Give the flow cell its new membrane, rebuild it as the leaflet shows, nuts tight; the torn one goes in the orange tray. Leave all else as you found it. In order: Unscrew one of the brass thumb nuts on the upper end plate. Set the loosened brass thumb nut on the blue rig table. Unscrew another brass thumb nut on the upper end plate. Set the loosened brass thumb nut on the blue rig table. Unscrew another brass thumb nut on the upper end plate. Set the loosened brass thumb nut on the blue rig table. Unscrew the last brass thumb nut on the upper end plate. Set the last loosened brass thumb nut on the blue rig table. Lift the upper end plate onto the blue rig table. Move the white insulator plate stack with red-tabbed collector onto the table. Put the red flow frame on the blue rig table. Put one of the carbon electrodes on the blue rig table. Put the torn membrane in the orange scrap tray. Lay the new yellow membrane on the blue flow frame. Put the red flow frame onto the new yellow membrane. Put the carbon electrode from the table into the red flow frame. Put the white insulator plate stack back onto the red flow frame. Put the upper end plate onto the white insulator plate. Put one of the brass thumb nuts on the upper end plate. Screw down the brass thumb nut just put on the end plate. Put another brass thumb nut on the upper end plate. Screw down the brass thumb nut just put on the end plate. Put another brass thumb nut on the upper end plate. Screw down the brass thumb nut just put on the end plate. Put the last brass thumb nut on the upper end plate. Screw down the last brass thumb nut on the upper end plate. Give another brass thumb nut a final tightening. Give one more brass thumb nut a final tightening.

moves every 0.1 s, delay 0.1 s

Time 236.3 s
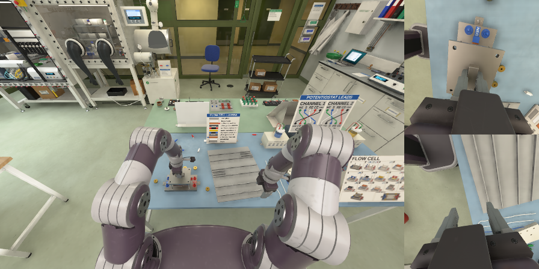C544 R578678324500600500498500600065e566557296 L467691353500600500499500600019e461575316

L500503499
L500503499
L500503498
L500502499
L500502499
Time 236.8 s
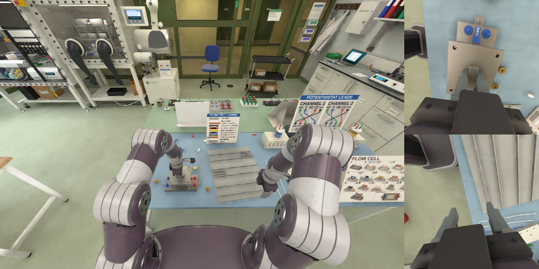C544 R578678324500600500498500600065e566557296 L467694353500600500499500600019e462577317

L500502499
L500502499
L500503499
L500503499
L500503499
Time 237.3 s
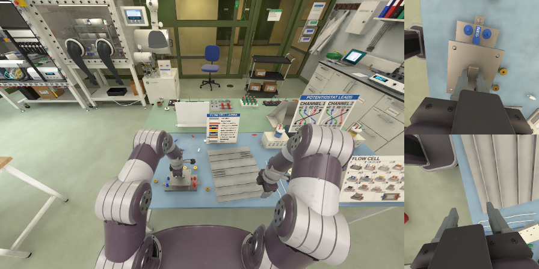C544 R578678324500600500498500600065e566557296 L467696354500600500499500600019e462579318

L500502499
hold
hold
L500498499
L500498499500500500500
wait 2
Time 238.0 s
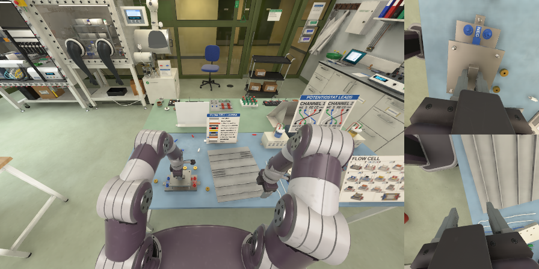C544 R578678324500600500498500600065e566557296 L467697354500600500499500600019e462580318

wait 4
L500498499500500500524
L500500499
hold
L499501498
L499500498501500499500
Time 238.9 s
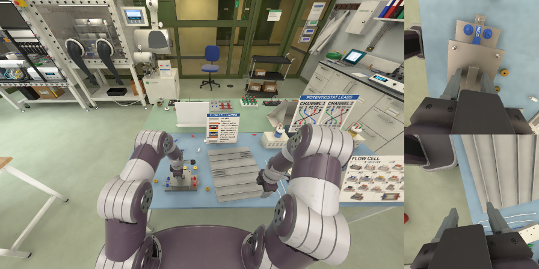C544 R578678325500600500498500600065e566557296 L467698354500600500499500600043e462580319

hold
L499499499500500500500
hold
hold
L500498499500502500500
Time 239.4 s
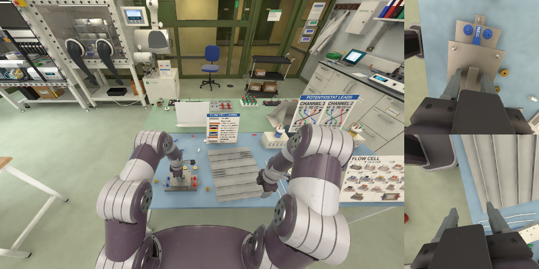C544 R578678325500600500498500600065e566557296 L467698354500600500499500600043e462580319

L500490499500513500500
L501481500500525500500
L506478507500529500500
L513480517500530500500
L521489527500538500500
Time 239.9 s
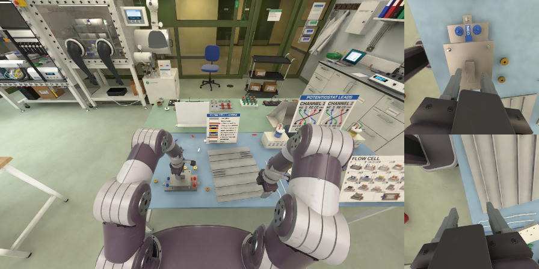C544 R578678325500600500498500600065e566557297 L468691355500600500530500595043e462576317

L526498534500546500500
L529501536500549500500
L528502536501550500500
L526505533501547500500
L522512528501541500500
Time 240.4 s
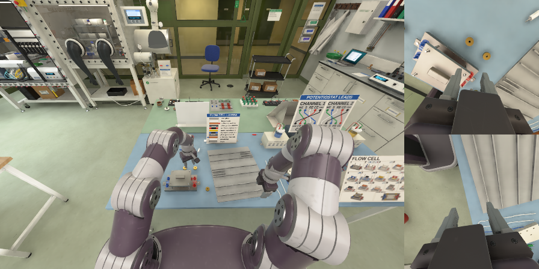C544 R578678324500600500498500600065e566557296 L482689373500600499592500539043e469585323

L513527517501525500500
L505539506
L500537500
L499528499
L499516499
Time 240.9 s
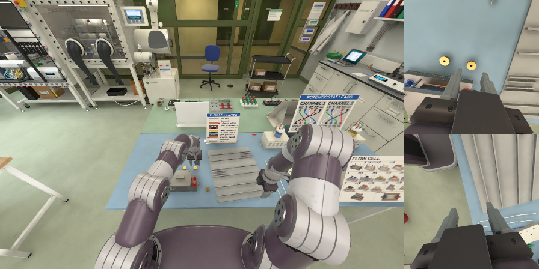C544 R578678324500600500498500600065e566557296 L489704381499600499600501500043e474604329

L499505499
hold
hold
hold
hold
L498499499
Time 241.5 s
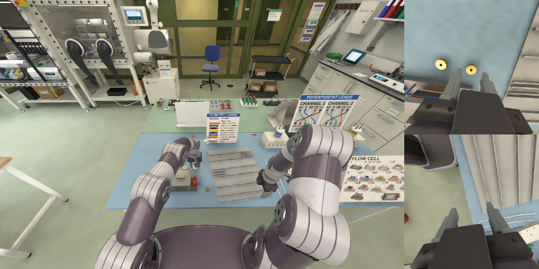C544 R578678324500600500498500600065e566557296 L489709381500600500600500501043e474607329

hold
hold
hold
L500509499
L500518499
L499520499
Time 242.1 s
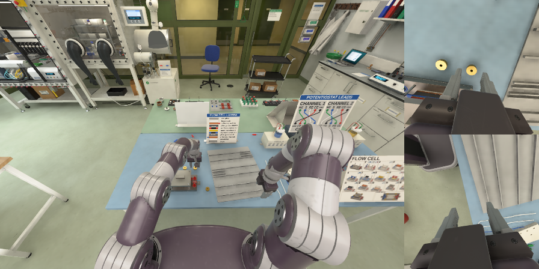C544 R578678324500600500498500600065e566557296 L489710382500600500600500501043e474609329

L499516500
L499509499
hold
hold
L499498499500501500477
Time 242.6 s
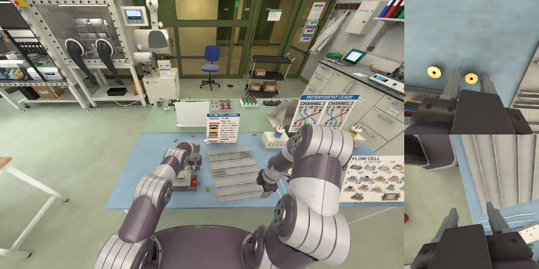C544 R578678324500600500498500600065e566557296 L489717381500600500600500501043e474615330

hold
hold
hold
hold
L500499499500500499494
hold
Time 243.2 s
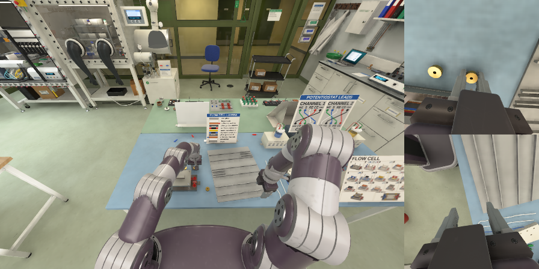C544 R578678324500600500498500600065e566557296 L488717381500600500600500500025e474615330

L499499499
hold
L499498499
L499493499
L499487499
L499483498
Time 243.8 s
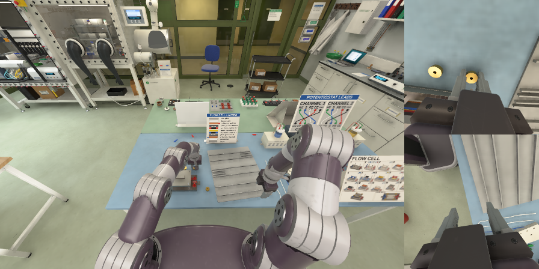C544 R578678324500600500498500600065e566557296 L489716382501600500600499500025e473614330

L500479498
L500468498
L499456499500499501500
L497454496500495501500
L496458493500488500500
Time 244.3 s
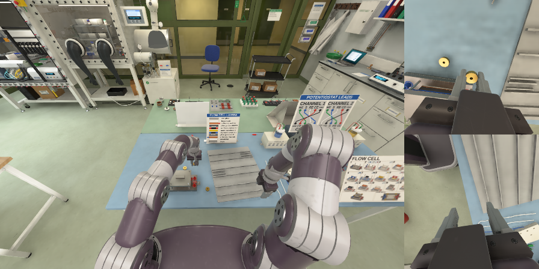C544 R578678324500600500498500600065e566557296 L489701381500600501600500501025e473601328

L495472491499471500500
L494488489499454500500
L493496488499446499500
L493497487500446499500
L493498485500446500500
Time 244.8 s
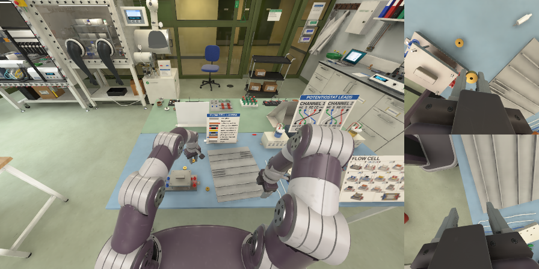C544 R578678324500600500498500600065e566557296 L486689377500600500580500560025e471588324

L493498485500446500500
L492498485500445499500
L492499485500445499500
L493500487499446500500
L494501488499447500500
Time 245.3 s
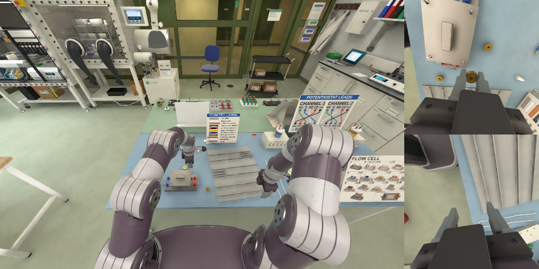C544 R578678324500600500498500600065e566557296 L482688369500600500488500599025e470582321

L494506488500456500500
L495511489500465500500
L497511494500474500500
L498508498500482500500
L499503499500490500500
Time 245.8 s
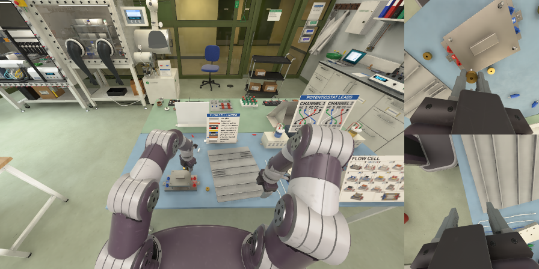C544 R578678324500600500498500600065e566557296 L480693365500600500422500562025e469582320

hold
hold
hold
hold
L499500499
L499502499
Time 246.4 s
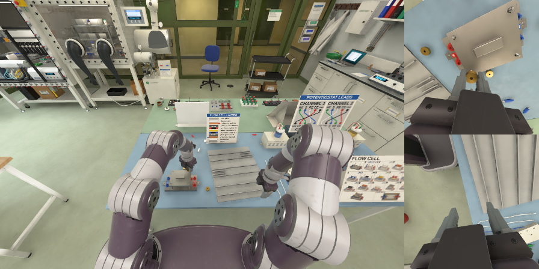C544 R578678324500600500498500600065e566557296 L480694364500600499416500555025e469583321

L500504499501500500500
L500504499
L499504499
L499504499
hold
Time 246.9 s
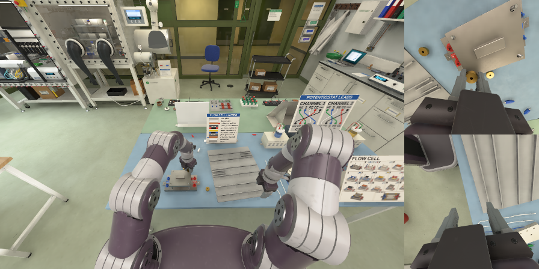C544 R578678324500600500498500600065e566557296 L480696364500600500416500555025e469584321

hold
L499501499500524500500
L499501499500549500500
L499501500500558500500
L499501500500558500500
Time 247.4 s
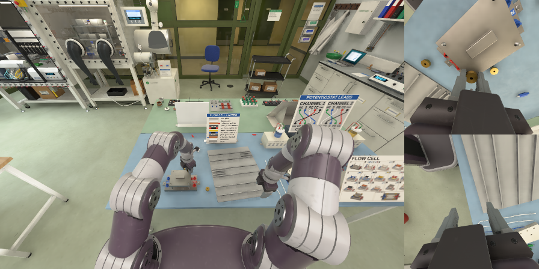C544 R578678325500600500498500600065e566557297 L480696364500600500442500581025e469585322

L499501500500558500500
L499501500500558500500
L499501500501558500500
L499501500501559501500
L499501500501559501500
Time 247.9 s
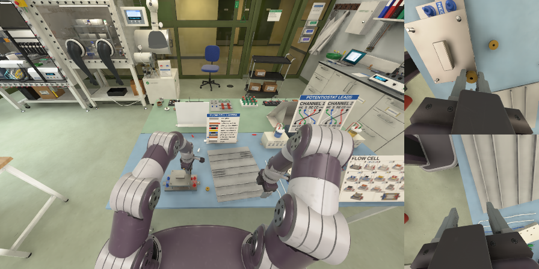C544 R578678325500600500498500600065e566557297 L480696365500600500546500589025e469585322

L499501500500558500500
L499501500500558500500
L499501500500559501500
L499501500501559501500
L499501500501559500500
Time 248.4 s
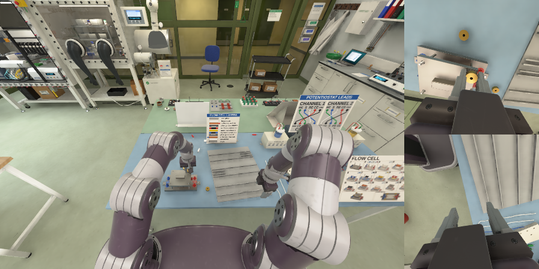C544 R578678325500600500498500600065e566557297 L480696364500600499600500497025e469585322

L499501500500558500500
L499501500500558501500
L499501500501558501500
L499501500501558500500
L499501500501558500500
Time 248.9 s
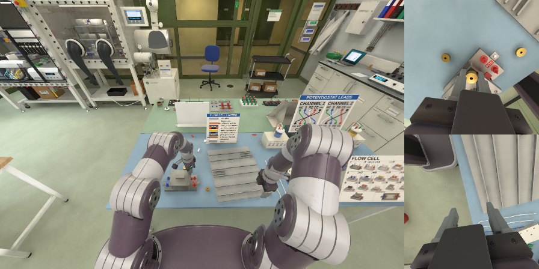C544 R578678325500600500498500600065e566557297 L480697364500600500541500409025e469585322

L499501500501558501500
L499501500501558501500
L499501500500559500500
L499501500500559500500
L499501500501550500510
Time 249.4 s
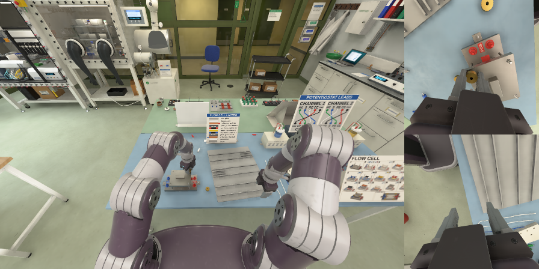C544 R578678325500600500498500600065e566557297 L480697365500600499437500423025e469585322

L499501500501509500508
L499501500500465500500
L500500499500446500500
L500499498500442500500
L500498498500442500500
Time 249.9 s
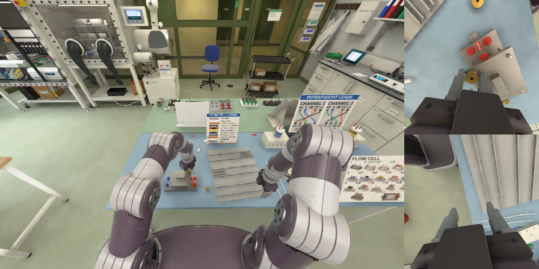C544 R578678324500600500498500600065e566557296 L480697364500600500442500419033e469585322

L499499499500442500500
L499499500500442500500
L499499499500442500500
L499499499500442499500
L499499499501442499500
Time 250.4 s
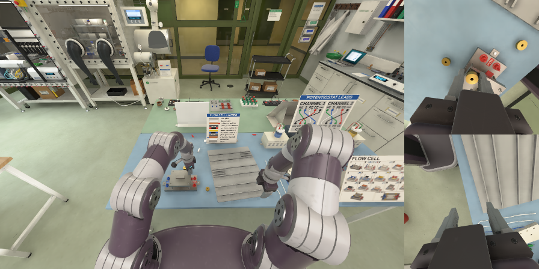C544 R578678324500600500498500600065e566557296 L480697364500600500548500412033e469585322

L500499499500443500500
L500499499500442500500
L499500499500442499500
L499500499500442499500
L499499499500442500500
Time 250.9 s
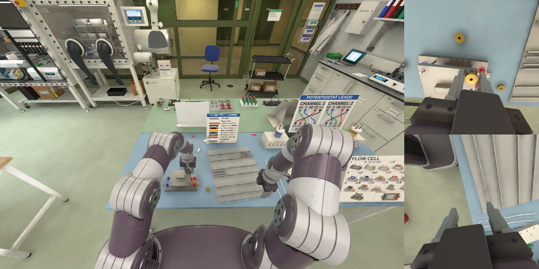C544 R578678324500600500498500600065e566557296 L480697364500600500600500504033e469585322

L500499499500442500500
L500499499500442499500
L499499499500443499500
L499499499500442500500
L499499499500442500500
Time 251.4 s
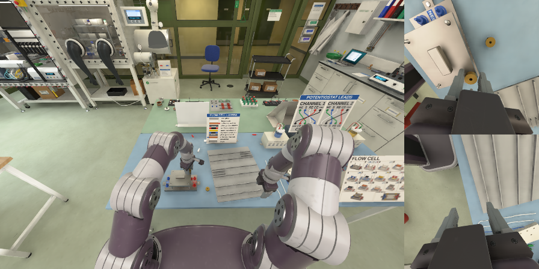C544 R578678324500600500498500600065e566557296 L480697364500600500541500591033e469585322

L500499499501443500500
L500499499501443500500
L499499499500443499500
L499499499500446499500
L499500499500467500500
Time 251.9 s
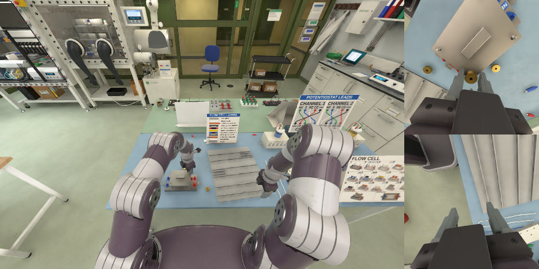C544 R578678324500600500498500600065e566557296 L480697364500600500436500577033e469585322

hold
L500499499500499500500
hold
L499499499501504500487
L499499499501525500500
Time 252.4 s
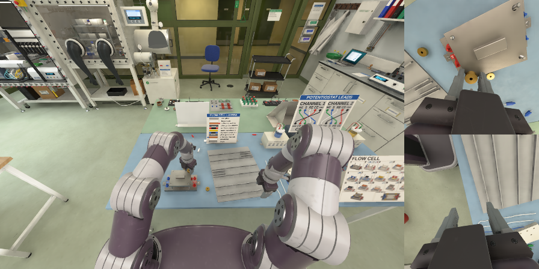C544 R578678324500600500498500600065e566557296 L480697364500600500416500555033e469585322

L499499499500547500500
L499499499500556500500
L498499499500557500494
L498499500500558501500
L498499500501557501500
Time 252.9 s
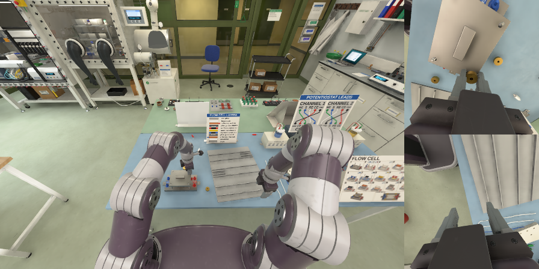C544 R578678324500600500498500600065e566557296 L480697364500600500483500599025e469585322

L498499500501558500500
L498499500500558500500
L498499500500558500500
L499499500501558500500
L499499500501558501500
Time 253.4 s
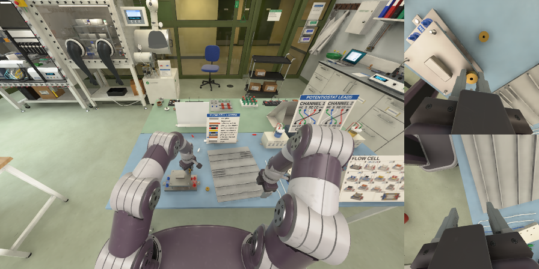C544 R578678325500600500498500600065e566557297 L480697364500600499580500559024e469585322

L499499501501558501500
L499499501500558500500
L499499501500557500500
L499499500501558501500
L499499500501559501500
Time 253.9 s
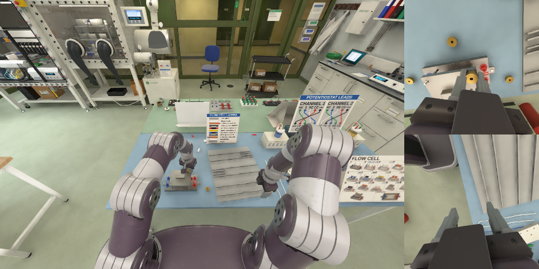C544 R578678325500600500498500600065e566557297 L480697364500600499589499455024e469585322

L499499500501558500500
L499499500500558500500
L499499500500557501500
L499499500501557500500
L499499500501557500500
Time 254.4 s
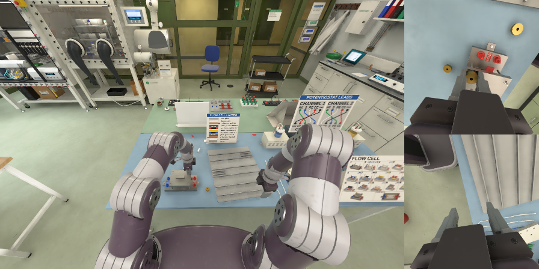C544 R578678325500600500498500600065e566557297 L480697364500600499497499400024e469585322

L499499500501558500500
L499499500501557500500
L499499500501550500510
L499499500501509500508
L499499499500464500500
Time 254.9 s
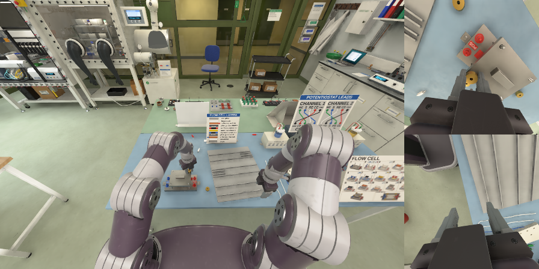C544 R578678325500600500498500600065e566557296 L480697364500600500412500453034e469585322

L500499498500445500500
L500499499500442500500
L499499499500442500500
L499500499500442500500
L499500499500442500500
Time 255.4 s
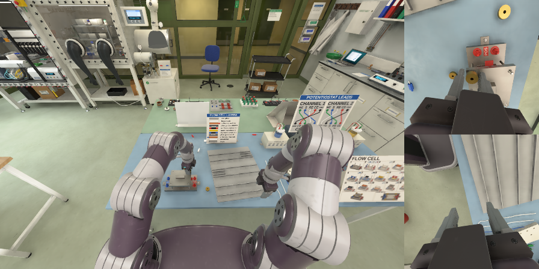C544 R578678324500600500498500600065e566557296 L480697364500600500483500401032e469585322

L499499499500442499500
L499499499500442499500
L500499498500443500500
L500499499500443500500
L500499499500442500500
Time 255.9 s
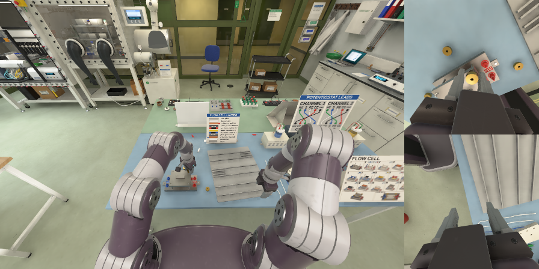C544 R578678324500600500498500600065e566557296 L480697364500600500581500441032e469585322

L499499499500442499500
L499499499500442499500
L499499499500443500500
L499499499500442500500
L500499499500442499500
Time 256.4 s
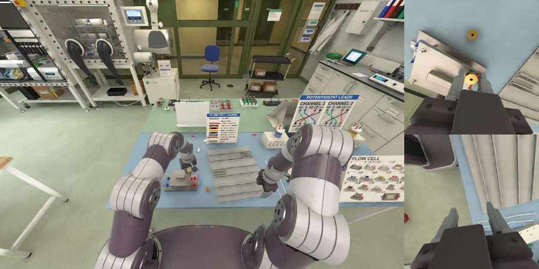C544 R578678324500600500498500600065e566557296 L480697364500600500589500546032e469585322

L500499499500442499500
L499499499500443500500
L499500499500442500500
L500500499501443500500
L499499499501443500500
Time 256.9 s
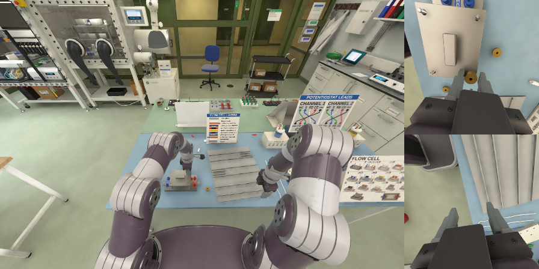C544 R578678324500600500498500600065e566557296 L480697364500600499497501600032e469585322

L499499499500443500500
L499499499500446499500
L500499499500467500500
L500499499500489500500
hold
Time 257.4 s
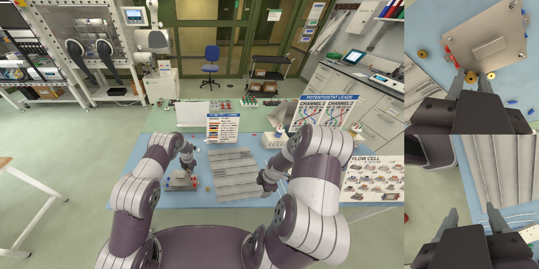C544 R578678324500600500498500600065e566557296 L480697364500600500417500556032e469585322

hold
L499499499500525500487
L499499499500550500500
L499499499501557500500
L499499499501557500500
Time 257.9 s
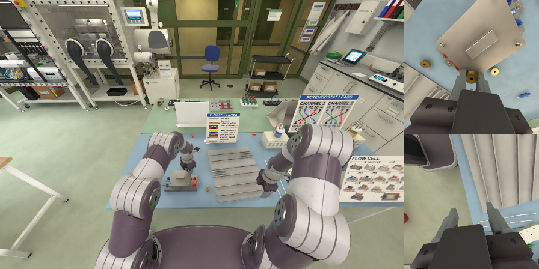C544 R578678324500600500498500600065e566557296 L480697364500600500442500582025e469585322

L498499500500558500494
L498499500500559500500
L498499500501558501500
L498499500501557501500
L499499500500557500500
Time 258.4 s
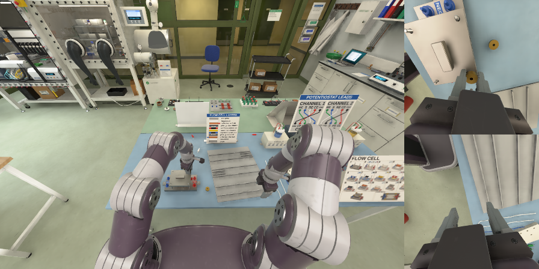C544 R578678325500600500498500600065e565557297 L480697364500600500548500588025e469585322

L499499500500557500500
L499499500500558501500
L499499500501558501500
L499499500501558500500
L499499500500558500500
